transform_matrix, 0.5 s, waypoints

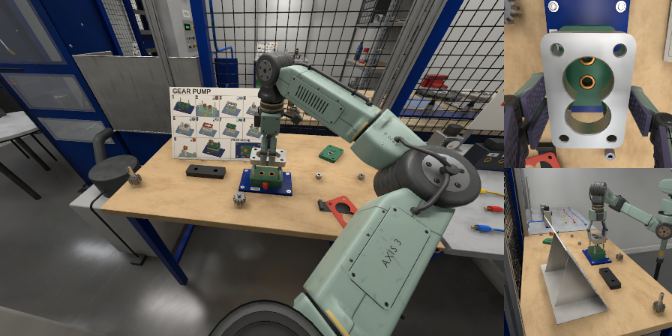R 704 48 981, 0 0 -100, 100 6 0, 74. Base. Camera 240 16 1296, 76 14 -63, 18 -98 0
matrix: -0.056 0.998 0.003 0.704 0.998 0.056 0.001 0.048 0.001 0.003 -1.000 0.981; gripper: 0.074
base: 0.000 0.000 0.000

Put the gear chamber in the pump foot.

matrix: -0.057 0.998 0.002 0.703 0.998 0.057 0.002 0.050 0.002 0.002 -1.000 0.976; gripper: 0.064
